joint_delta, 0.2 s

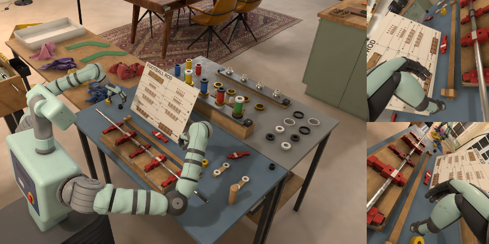R joints 66 55 -20 86 132 -114 -1, 557 -228 137, 1 0 -100, 23 97 0, 56, tips 12 5 104, 18 73 105, 3 74 105. L joints 58 75 -24 100 122 -89 13, 539 286 138, 0 0 -100, -66 75 0, 56, tips 12 -5 104, 18 -74 105, 4 -74 105. Torso joints 191. Base. Camera -110 -920 1089, 53 56 -64, 73 -69 0

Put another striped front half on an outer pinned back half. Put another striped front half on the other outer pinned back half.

R500500500502497501500501t500500500i500500500m500500500 L491520501460460521527501t500500500i500500500m500500500 B500500500
